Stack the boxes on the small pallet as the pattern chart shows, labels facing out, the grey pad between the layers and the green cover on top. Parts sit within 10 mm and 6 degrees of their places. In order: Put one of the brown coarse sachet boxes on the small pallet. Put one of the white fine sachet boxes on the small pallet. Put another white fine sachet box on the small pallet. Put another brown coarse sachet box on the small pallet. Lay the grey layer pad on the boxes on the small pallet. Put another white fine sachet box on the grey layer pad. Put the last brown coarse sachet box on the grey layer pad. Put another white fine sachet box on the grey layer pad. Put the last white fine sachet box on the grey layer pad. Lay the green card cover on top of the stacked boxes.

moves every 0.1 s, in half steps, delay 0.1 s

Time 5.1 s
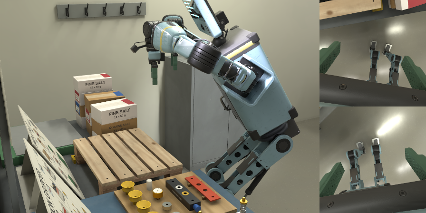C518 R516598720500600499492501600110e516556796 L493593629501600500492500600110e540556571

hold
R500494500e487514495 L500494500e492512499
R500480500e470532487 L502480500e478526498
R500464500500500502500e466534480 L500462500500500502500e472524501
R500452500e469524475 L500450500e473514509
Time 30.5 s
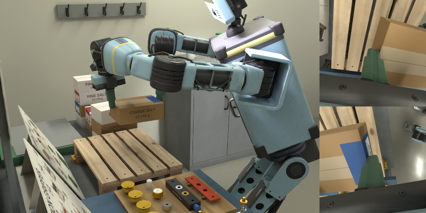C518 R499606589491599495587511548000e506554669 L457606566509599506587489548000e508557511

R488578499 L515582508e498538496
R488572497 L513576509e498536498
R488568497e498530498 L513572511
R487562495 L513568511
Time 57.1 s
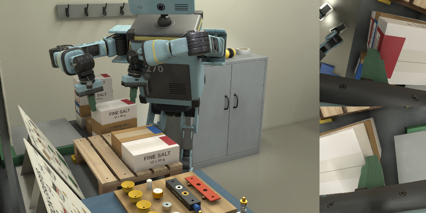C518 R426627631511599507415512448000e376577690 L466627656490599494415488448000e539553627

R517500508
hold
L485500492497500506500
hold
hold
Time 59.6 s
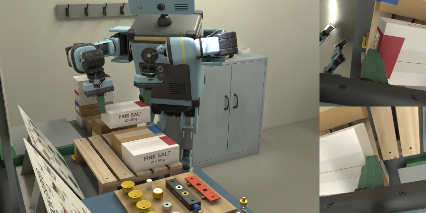C518 R442618596511599504410511459000e404571663 L485619616491599495410489457000e567552622

R521562504 L487556493
R521558504 L487552493497500506500
R522542500 L489538489
R524526497 L490522487
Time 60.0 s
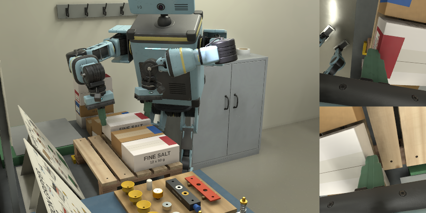C518 R443632595511599504410511458000e404577663 L486632615491599495410489458000e566559621

R524516501e511502493 L490510487
R521508504e506500495 L489502491
R521502506 L487498493
hold
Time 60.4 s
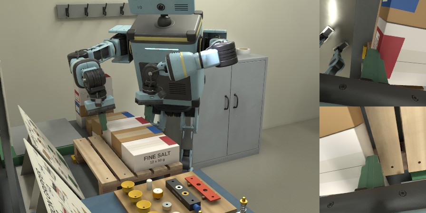C518 R443635594511599504410511458000e405579662 L486635614491599495410489458000e566562621

hold
R512498503 L492494497497502506500
R502498502501500494500 L498494500
R494496497 L506492503e514490500
R487490493 L515486506e520484502
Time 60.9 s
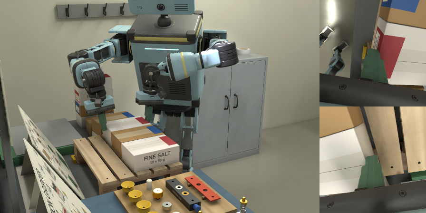C518 R443635594512599504410512459000e405579662 L487635614489599494410488458000e567563621

R487464493502500500500 L515462506498502502500
R490438499 L507438507500502502500
R486430518502498500500 L495432527502498502500
R474438537502496500500 L482440550502494500500
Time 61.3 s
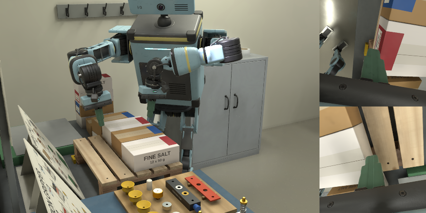C518 R440626593513599505410514459000e404574663 L489626616487599494410486459000e571556622

R462468559500492500500 L466468576500492500500e462466506
R458498575500490500500 L456498595500492500500
R455512582502490500500 L453512602500490500500
R457516581502490500500 L453514602500490500500
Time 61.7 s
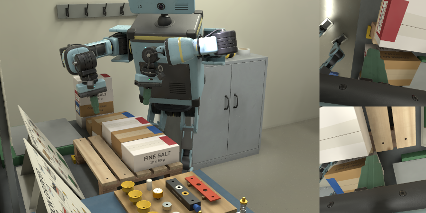C518 R433620605512599506412513454000e393573670 L482620631487599493412485455000e564551623

R459512579500490500500e437502563 L455510598500490500500
R462510573500490500500 L460510591502490500500e425492516
R470508556502492500500 L470508570500492500500e440492517
R482504536 L479504545500496500500
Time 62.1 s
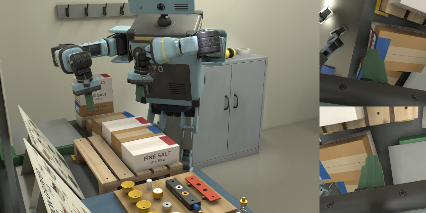C518 R424623622511599507416513448000e379574684 L473623652488599493416486448000e547551625

R492504517502498500500 L490504521
hold
hold
R500522502500502500500 L500520496500502500500
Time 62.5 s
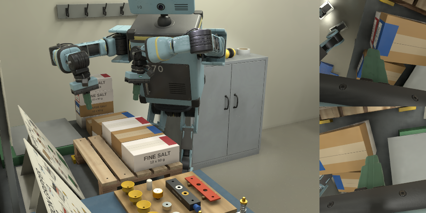C518 R422624627511599508417514446000e376574689 L470623658488599492417486446000e542550627

R501544506500504500500 L499544494500504500500
R501566508500506500500 L499566492500506500500
R503572508500508500500 L497572490500508502500
R505566508 L493566491e488536499
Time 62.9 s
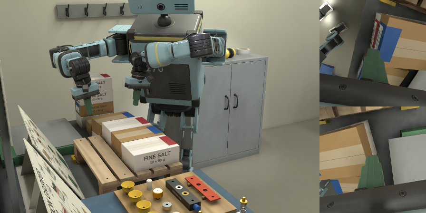C518 R422632628512599507416514448000e376578690 L470632657488599493415486448000e541556626

R509550507 L489550491
R515528510 L485526492
R519508512 L483508490
R519500510 L483500488
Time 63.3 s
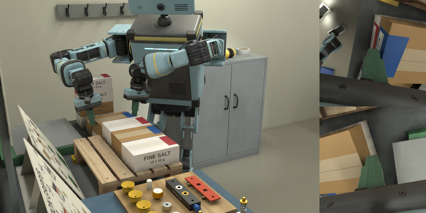C518 R424643630512599507414514450000e376584690 L468643655488599493414486450000e539562626

R517500510 L483500490
R517500510 L483500490
R517500508
hold
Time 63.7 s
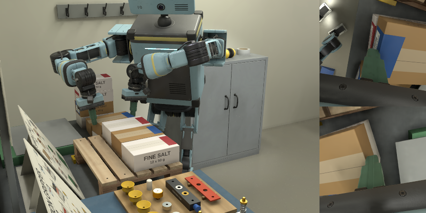C518 R425643631510599506414512451000e376584691 L466643654489599494414488450000e538563627

hold
R515480508 L485480492
R515456508 L485454492
R515424508e496464496 L487420491
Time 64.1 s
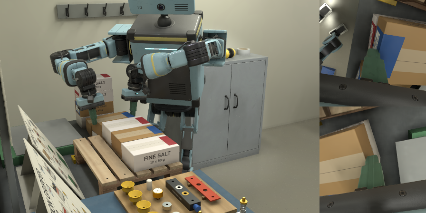C518 R425640631509599506414511451000e376582690 L466641654490599495414489450000e538561627

R517402508e498456496 L489398491e512440503
R519390508e499454494 L489386491e517434506
R521392506503500494500 L494388485497502506500e523442505
R534414496503508492500 L514410464497510506500e550458494
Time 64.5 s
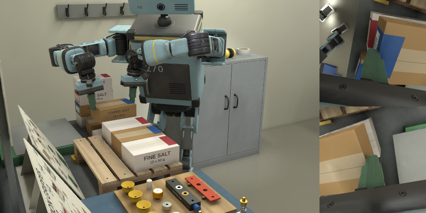C518 R425623631509599506414511451000e375574690 L466623655490599494414489450000e540552627

R550438482503518492500 L535434440497518506500
R565472473503524494500 L554466422499526506500
R573486468501526494500 L561484413497530508500
R577498467501528492500 L563498412497530508500
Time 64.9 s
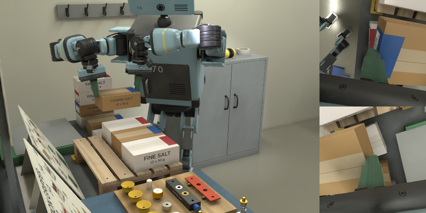C518 R431610626510599504408511463000e379569683 L475610645490599496408489462000e554547625

R579500467501528492500 L561496413497530506500e594514493
R579500467501528492500 L559496413499530506500
R581500467501530492500 L558498411499532508500
R585500466501530494500 L559500413499532508500
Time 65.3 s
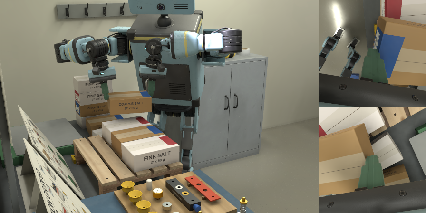C518 R444610618511599502402511484000e388569674 L491611627489599498402489483000e574551623

R587498466501528494500e556494458 L557496413499532506500
R589498466499530492500e558492459 L555496413499532506500
R589498466499530492500 L553498414499532508500
R593500465499530492500 L553500414499534508500
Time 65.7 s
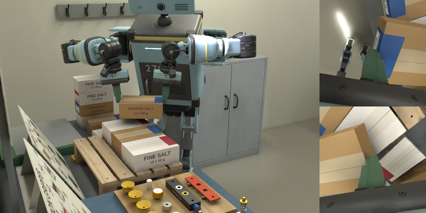C518 R458611610511599499401511508000e399567665 L507612608489599501401489506000e588556624

R594498463499530492500 L551498414499534506500e523510505
R596498461499530492500 L551498416501534506500e512508503
R596498459497532492500 L547496416501536506500e504508502
R598498459497532492500 L547498418499534506500
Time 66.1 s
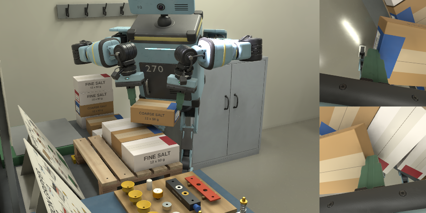C518 R474612602510599497405511531000e414567658 L521613588489599504405488529000e593559625

R594496461497530494500 L542498423499532506500
R579496469497522494500 L528498443501526506500
R558494477495516492500 L512496464501520506500
R535494488495508492500 L496494486501512506500
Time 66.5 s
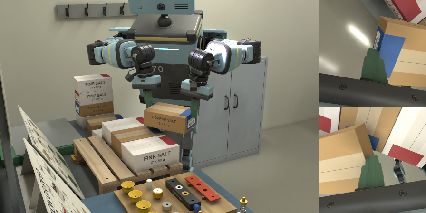C518 R490613595509599495414510550000e432566653 L534614571490599507414488549000e591561624

hold
R514494496
hold
hold
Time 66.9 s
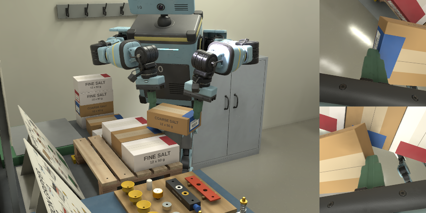C518 R493613593510599494416511554000e435567652 L535614568490599507416488553000e589561624

B503503495
B509508486
B515514476
B520520467
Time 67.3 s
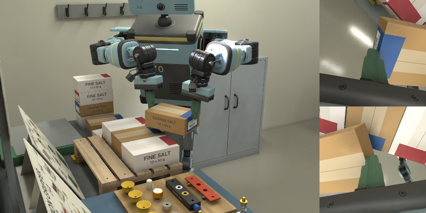C518 R490613591509599493419512557000e434567651 L531614564491599506418489556000e588561617

B525524459
R515494494 B530528452
B534531447
B536532443
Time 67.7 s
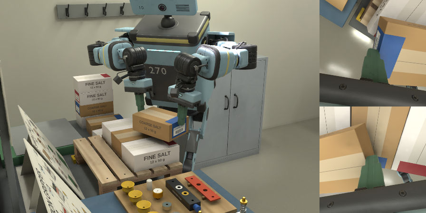C518 R480613581509599492426512566000e432567648 L518614549491599508425489565000e582561599

B537533441
B537533441
B536532443
B534531446
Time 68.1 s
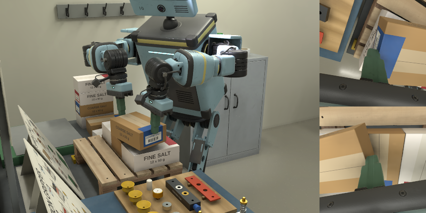C518 R463613569507599491439512578000e428567644 L494614531493599509438488577000e566561569

B530528451
B526525457
B522520465
B516515473
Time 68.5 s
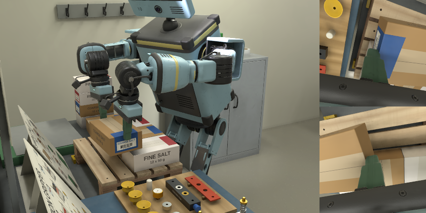C518 R448613561506599490451512586000e423567641 L473614519494599510449488585000e549561546

B510510483
B504505493
hold
hold
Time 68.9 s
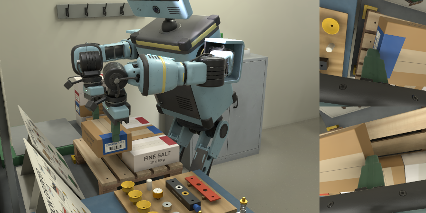C518 R443613560505599490454511588000e422567640 L467614517495599510453488588000e542561538

hold
hold
hold
hold
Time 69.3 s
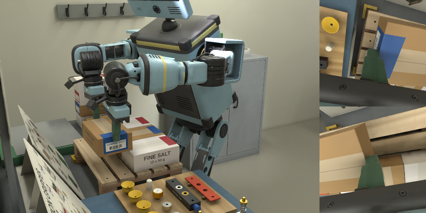C518 R443613560505599490454512588000e422567640 L467614517495599510453488588000e542561539

hold
hold
R509510495496504496500 L482508520504506504500
R508528499494506499500 L474526523505510506500
R508548497494504499500 L476546523
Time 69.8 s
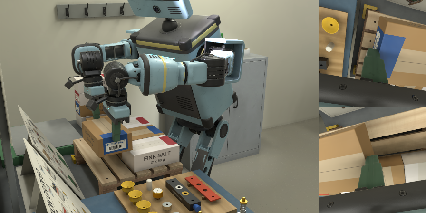C518 R443614560505599490456511589000e422567640 L467615517495599510454489588000e542562539

R509558491494502497500 L484558520
R513560488 L490562519
R515554490 L490556519506504503500
R517538492 L495540523
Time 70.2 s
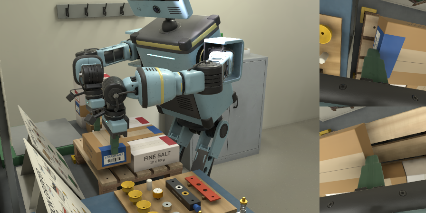C518 R443627561504599490458511590000e420575642 L465628518494599510456489589000e541568538

R519524494 L497526525
R519510492 L496514523504502504500
R515504490 L492508519
R511500489 Le496496500
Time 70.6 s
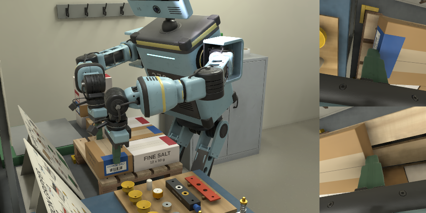C518 R444635562504599490458511590000e420579642 L467635519495599510457489589000e542572538

Re502494498 L488498519
hold
hold
hold
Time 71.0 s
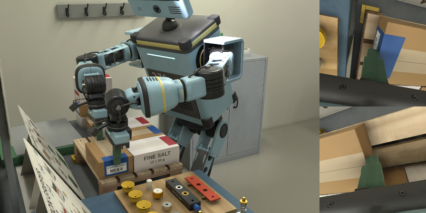C518 R444635562504599489458511590000e420578642 L467636519495599510457489589000e542571538

R507494493 L493498511
R502494498494496497500 L498498504506500503500
R497492506 L502494496
R493482513 L507486489
